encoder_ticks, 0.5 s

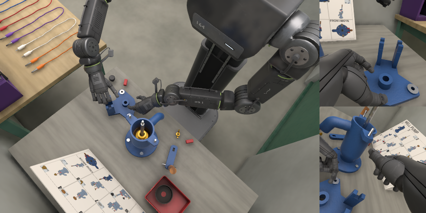R joints 22 60 -46 103 89 -45 -37, 435 -213 166, -6 15 -99, 54 84 10, 0, tips 54 80 67, 19 68 88, 4 70 93, -11 66 89, -27 57 77. L joints 1 6 -56 87 -21 -31 89, 355 -147 61, 3 -69 -72, -100 -4 1, 31, tips 13 -9 105, 13 -70 106, 5 -36 62, -8 -34 56, -18 -32 50. Torso joints 816. Base. Camera 616 144 962, -34 -20 -92, -68 73 9
2303,2725,1525,3220,3055,1538,1629,0,54,80,67,19,68,88,4,70,93,-11,66,89,-27,57,77,2057,2111,1407,3032,1804,1695,3066,31,13,-9,105,13,-70,106,5,-36,62,-8,-34,56,-18,-32,50,816,0,0,2048

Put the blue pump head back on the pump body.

2263,2701,1477,3259,2710,1623,1716,0,54,80,67,19,68,88,4,70,93,-11,66,89,-27,58,76,2057,2111,1407,3033,1804,1694,3066,31,13,-9,105,13,-70,106,5,-36,63,-8,-34,56,-18,-32,50,816,0,0,2048
